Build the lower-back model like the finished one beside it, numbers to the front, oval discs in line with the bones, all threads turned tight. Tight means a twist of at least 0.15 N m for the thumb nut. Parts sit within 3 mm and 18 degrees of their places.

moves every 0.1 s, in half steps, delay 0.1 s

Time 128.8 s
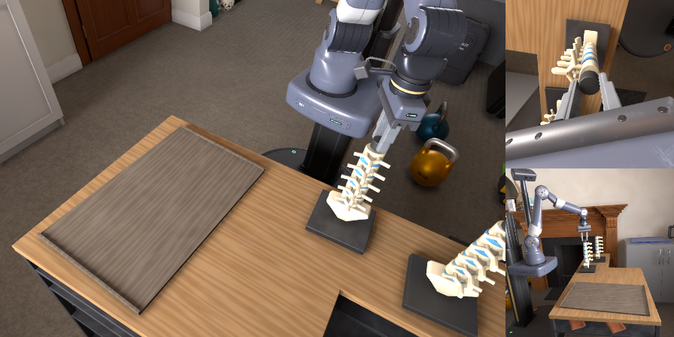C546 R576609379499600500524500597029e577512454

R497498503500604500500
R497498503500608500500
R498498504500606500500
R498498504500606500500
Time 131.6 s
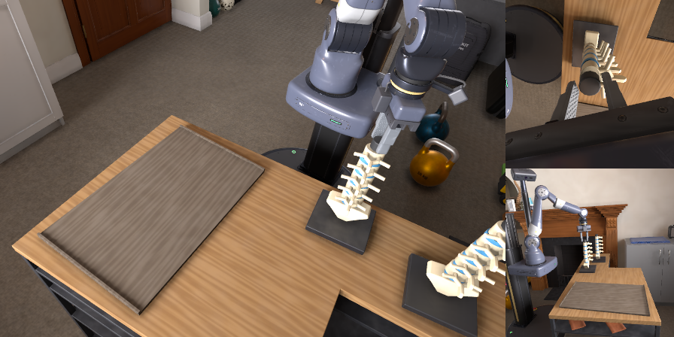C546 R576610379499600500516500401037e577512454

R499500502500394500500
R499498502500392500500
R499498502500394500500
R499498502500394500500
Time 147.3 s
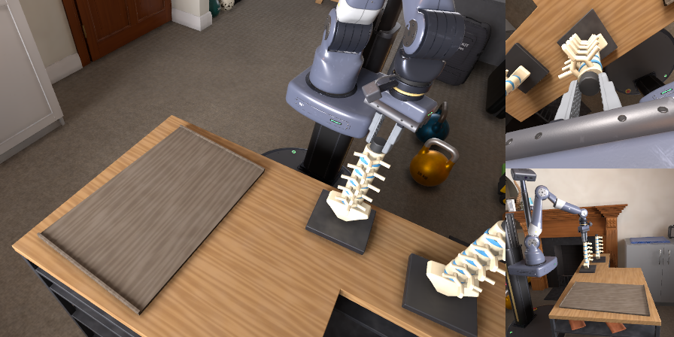C546 R576610379499600500449500586028e577512453

R499500502500608500500
R499500502500610500500
R499500502500610500500
R499500502498606499500
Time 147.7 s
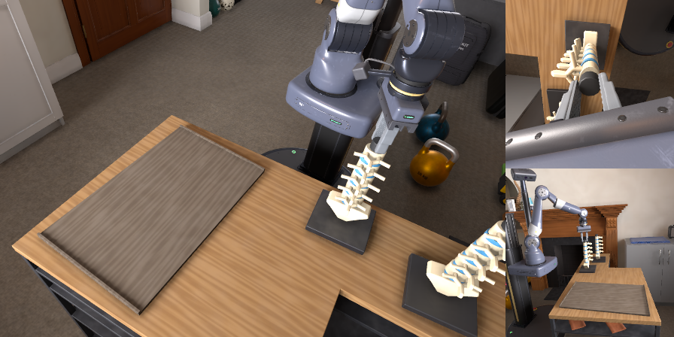C546 R576611379499600500527501596028e577512453

R499500502498608499500
R499500502498608499500
R499500502498608499500
R499500502500608500500
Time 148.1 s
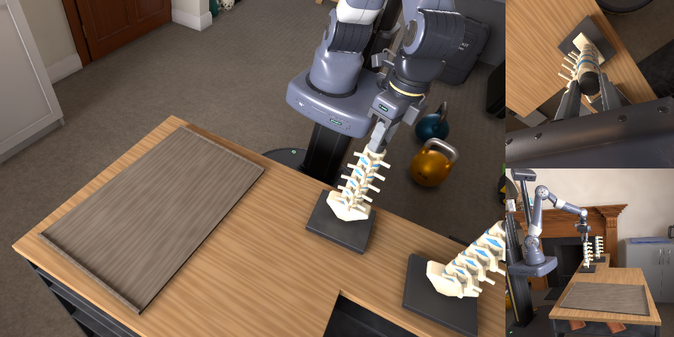C546 R576611379499600499589501546028e577512454

R499500502500608500500
R499500502500608500500
R497500501500606500500
R497500501498608499500
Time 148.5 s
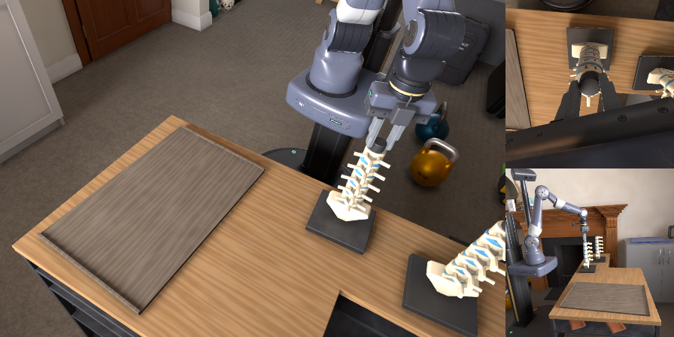C546 R576611379499600500595501467028e577512453

R497500501498608499500
R497500501498608499500
R497500501498608499500
R497500501498610499500
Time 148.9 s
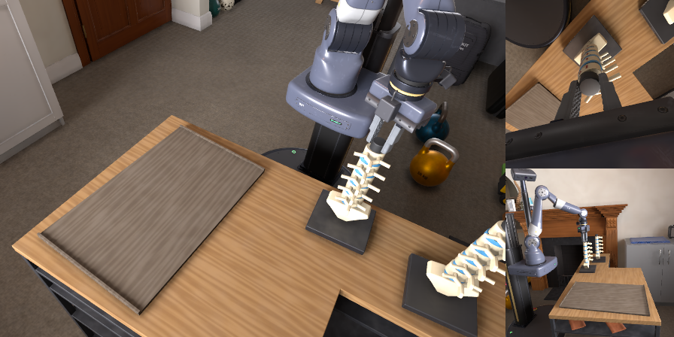C546 R576611379499600500541500409028e577512453

R497500501498608499500
R497500501498606499500
R497500501498608499500
R497500501498608499500
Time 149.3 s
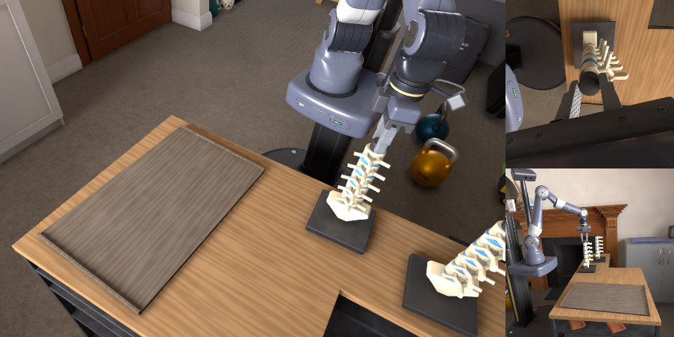C546 R576611379499600500462500407028e577512453

R497500501498608499500
R497500501498608499500
R497500501500594500510
R497500501500518500509
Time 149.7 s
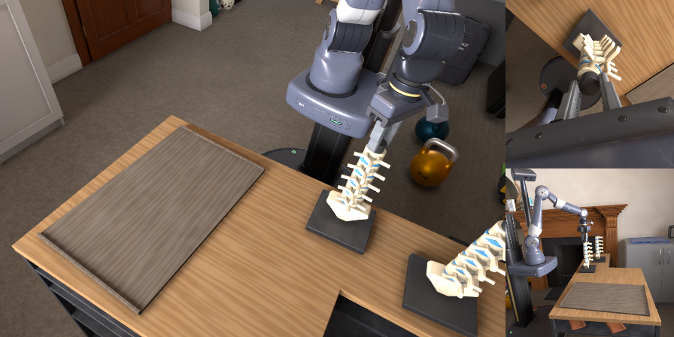C546 R576611379499600500409499460033e577512453

R499498502500438500500
R501498503497400501500
R499498502497394501500
R499498502500394500500
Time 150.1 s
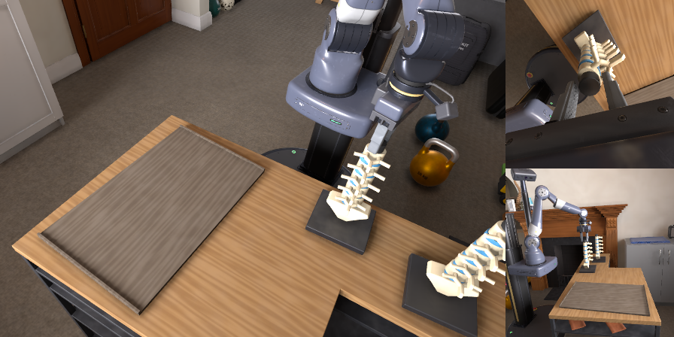C546 R576611379499600499448499415037e577512454

R499500502500394500500
R499500502500394500500
R499498502500392500500
R497498501500392500500
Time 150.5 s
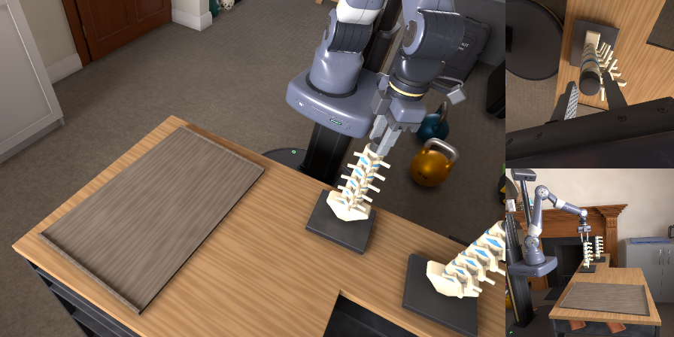C546 R576611379499600499525499403037e577512454

R497500501500394500500
R499500502500392500500
R499498502500392500500
R499498502499392502500
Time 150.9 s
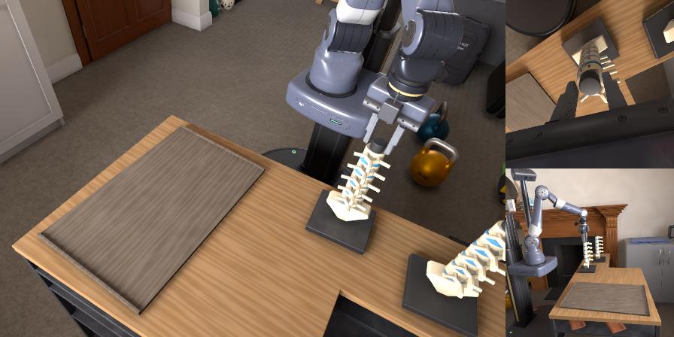C546 R576611379500600499587500450037e577512454

R499498502499392502500
R501500503500394500500
R499500502500392500500
R499500502500392500500
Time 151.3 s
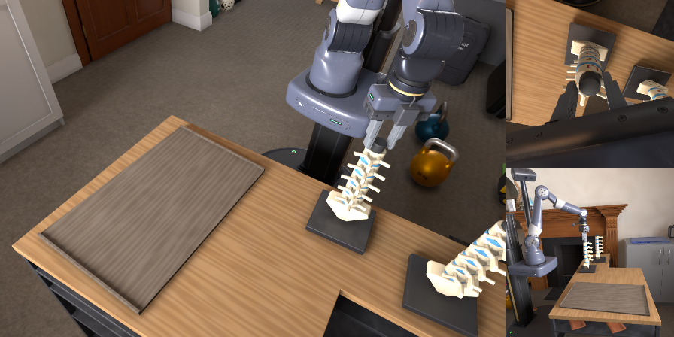C546 R576611379499600499596501528037e577512454

R499498502500392500500
R499498502500392500500
R497498501499394502500
R499500502499394502500
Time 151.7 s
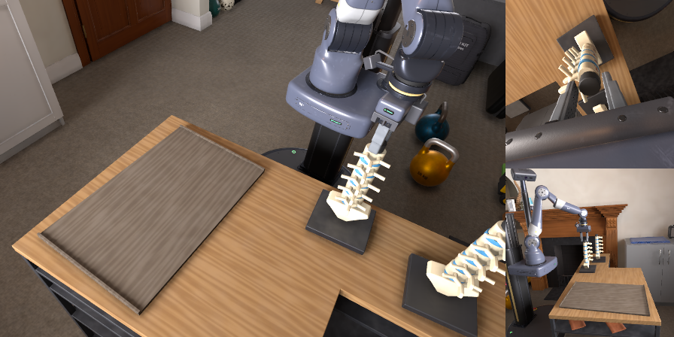C546 R576611379499600499546501589037e577512454

R499500502500394500500
R499498502500394500500
R499498502500392500500
R499498502500392500500
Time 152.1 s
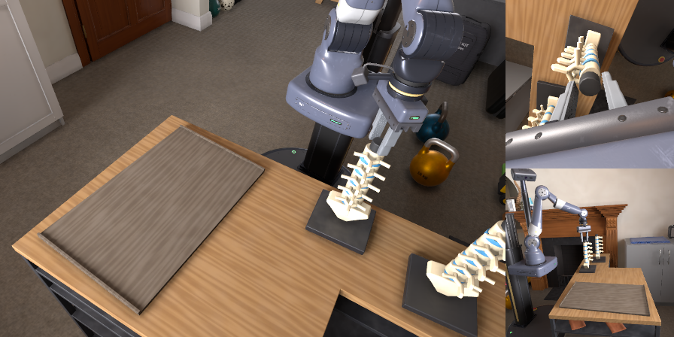C546 R576611379500600500469500595037e577512453

R499500502500392500500
R499500502499392502500
R499500502499400502463
R499498502500430500500
